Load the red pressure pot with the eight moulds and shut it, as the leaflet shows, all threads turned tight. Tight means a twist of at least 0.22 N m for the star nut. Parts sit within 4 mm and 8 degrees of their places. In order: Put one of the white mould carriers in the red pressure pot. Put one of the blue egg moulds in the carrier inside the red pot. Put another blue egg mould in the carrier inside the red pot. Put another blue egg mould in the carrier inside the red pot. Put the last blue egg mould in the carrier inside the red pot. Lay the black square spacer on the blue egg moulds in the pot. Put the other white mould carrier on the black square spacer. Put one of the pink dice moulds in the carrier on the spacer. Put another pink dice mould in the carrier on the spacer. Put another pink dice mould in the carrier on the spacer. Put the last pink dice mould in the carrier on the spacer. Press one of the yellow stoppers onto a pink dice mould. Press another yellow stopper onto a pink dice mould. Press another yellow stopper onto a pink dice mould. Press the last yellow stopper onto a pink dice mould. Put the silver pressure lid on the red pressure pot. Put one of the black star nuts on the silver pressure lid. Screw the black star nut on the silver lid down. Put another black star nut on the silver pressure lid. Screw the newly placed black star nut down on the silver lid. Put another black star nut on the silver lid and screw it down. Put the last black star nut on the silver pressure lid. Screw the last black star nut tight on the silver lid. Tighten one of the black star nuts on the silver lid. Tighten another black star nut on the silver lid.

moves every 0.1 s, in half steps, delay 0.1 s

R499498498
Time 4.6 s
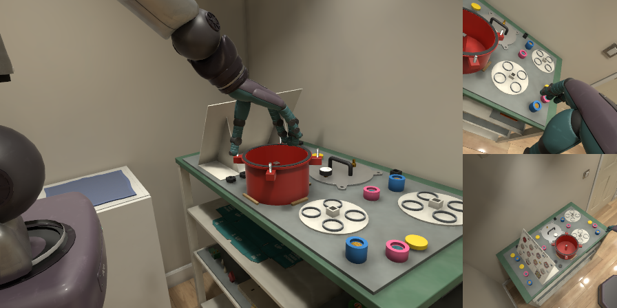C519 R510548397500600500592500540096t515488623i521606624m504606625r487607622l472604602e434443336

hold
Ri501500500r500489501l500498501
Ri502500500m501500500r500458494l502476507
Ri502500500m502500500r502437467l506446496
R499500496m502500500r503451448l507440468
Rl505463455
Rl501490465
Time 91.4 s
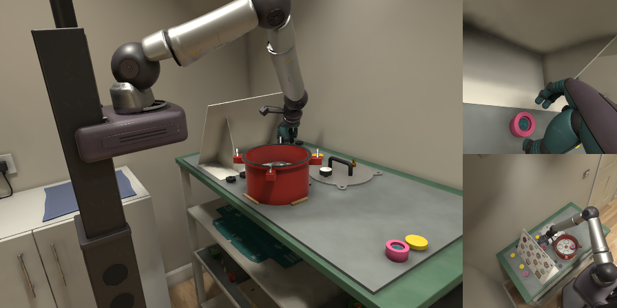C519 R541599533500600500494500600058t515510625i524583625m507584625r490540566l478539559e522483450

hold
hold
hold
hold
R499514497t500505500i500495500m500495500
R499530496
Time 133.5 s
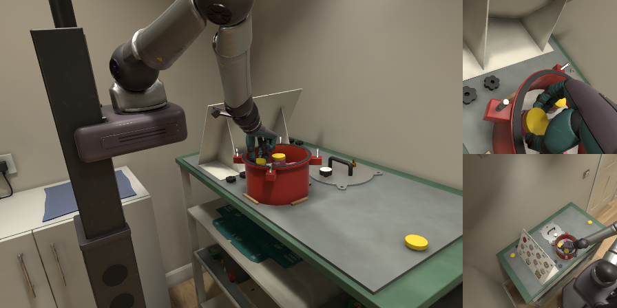C519 R514590485500600500557500582037t515519624i524571625m507572626r490542556l478542551e497481393

R498502499t501517496i499492498m499491497r500501500l500500501
R498506499t502531491i498485496m499485494r500501501
R498514499t504544482i497478493m499478490
R500522500i497478493
R500526500t505545481i497476492m499478491r500500499
R501530498l501500499
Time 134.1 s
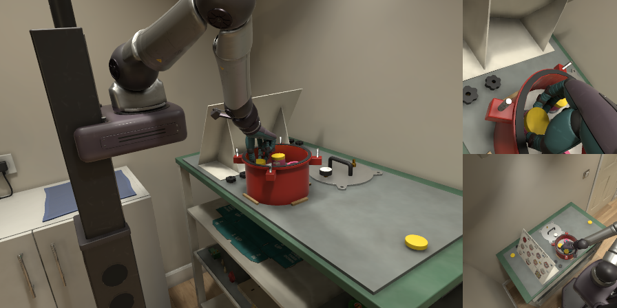C519 R513591485500600500557500582035t515521624i524571625m506571624r490543557l478542552e498483392

R501528498m500478492
hold
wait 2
R501514498t503535488i498482495m500484495
R501506498499500502500t501513498i499494499m500494499
R501500498t500499500i500501500m500501500
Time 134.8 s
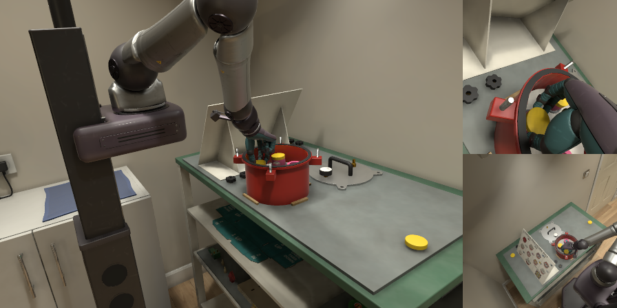C519 R513592485500600500557500582035t515521624i524570625m505570624r490543556l478542551e498485392

R501496498t500497500i500503500m500503500
R501494498t500496500i500505500m500505500
R501490498t499488500i500513500m501513501r500500503l500499504
R501470498500508500500t499491500i500511500m501512501r500499504l500499503
R504450493501518498500t500495500i500506500m501506501r500498507l501498505e474460496
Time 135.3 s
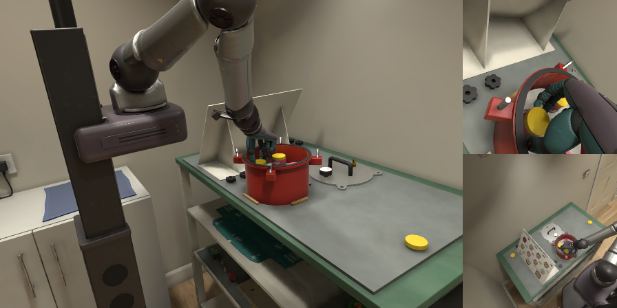C519 R514592485500600500557500582049t515514624i524578625m505578625r490543557l478541552e498482393

R525434470501534498500t500501500r500499504l500500503e453438489
R549430441500546500500i500499500r500501503l500500503e432424484
R579440408500558500500r500500502l500500502e423424483
R601452388500568500500r500500502e427436484
R613470375500576500500l500500501e444462484
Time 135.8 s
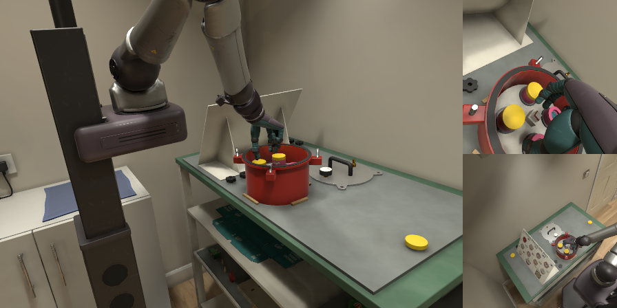C519 R521580477500600500574500567058t515510624i524584625m506584626r490542564l478540557e489471391

R620486369500580500500r500499501l500500501e463486484
R620506367500582500500r500499501e487514483
R620520367498582499500r500499501e506532483
R620534369498582499500e524550485
R617544370498582499500l501499501e537560489
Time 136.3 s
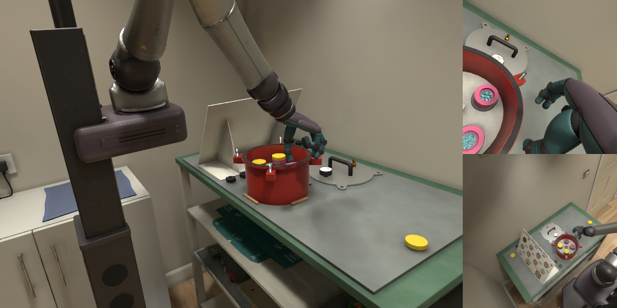C519 R544578452500600501598500520058t515510624i524583625m506584626r490540566l478540559e482468388

R616552372498584499500e546566494
R614558373498582499500e552574501
R613564375498580499500e560580509
R613566375498578499500e564584517
R613568377498572499500e566590524
